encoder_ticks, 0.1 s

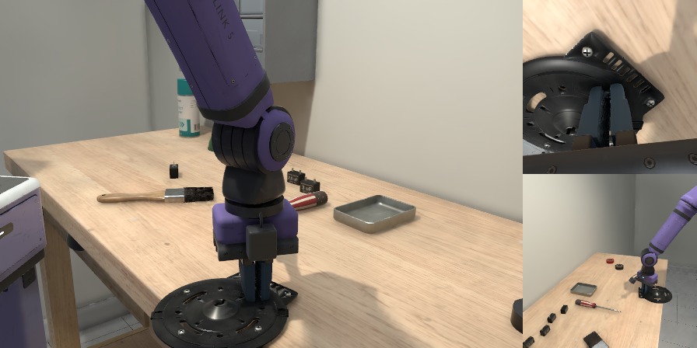R joints 15 50 34 115 -54 32 -51, 761 45 21, 1 1 -100, 94 34 1, 7. Camera 836 -494 331, -12 95 -29, 99 13 1
2217,2612,2440,3361,1430,2408,1467,7

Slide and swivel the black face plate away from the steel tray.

2224,2616,2448,3361,1421,2413,1432,0
